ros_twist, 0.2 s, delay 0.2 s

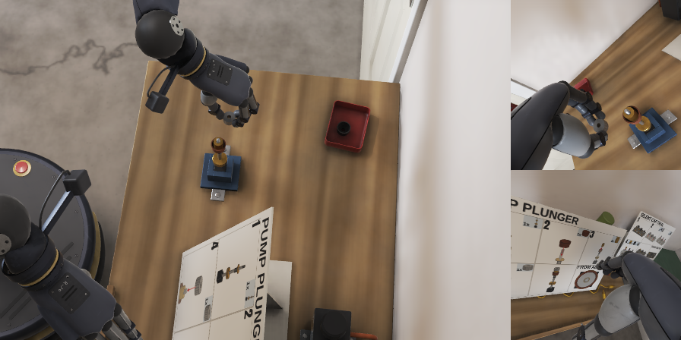R 622 -8 311, 0 0 -100, 100 0 0, 96, tips 15 -12 123, 21 106 124, 4 106 125, -13 107 122, -28 104 102. L 493 389 137, 0 0 -100, -88 -47 0, 13, tips 15 -33 124, 24 -62 125, 6 -61 125, -10 -41 58, -21 -41 52. Base. Camera 927 -73 1360, -25 31 -92, 77 64 1

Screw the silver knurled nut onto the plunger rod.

right_twist: {linear: {x: 0.000, y: 0.000, z: 0.000}, angular: {x: 0.00, y: 0.00, z: 0.00}}
right_gripper: {position: 0.096}
right_thumb: {thumb_x: 0.000, thumb_y: 0.000, thumb_z: 0.000}
right_index: {index_x: 0.000, index_y: 0.000, index_z: 0.000}
right_middle: {middle_x: 0.000, middle_y: 0.000, middle_z: 0.000}
right_ring: {ring_x: 0.000, ring_y: 0.000, ring_z: 0.000}
right_little: {little_x: 0.000, little_y: 0.000, little_z: 0.000}
left_twist: {linear: {x: 0.028, y: -0.088, z: 0.044}, angular: {x: 0.00, y: 0.00, z: 0.00}}
left_gripper: {position: 0.000}
left_thumb: {thumb_x: 0.000, thumb_y: 0.000, thumb_z: 0.000}
left_index: {index_x: 0.000, index_y: 0.000, index_z: 0.000}
left_middle: {middle_x: 0.000, middle_y: 0.000, middle_z: 0.000}
left_ring: {ring_x: 0.000, ring_y: 0.000, ring_z: 0.000}
left_little: {little_x: 0.000, little_y: 0.000, little_z: 0.000}
cmd_vel: {linear: {x: 0.000, y: 0.000}, angular: {z: 0.00}}
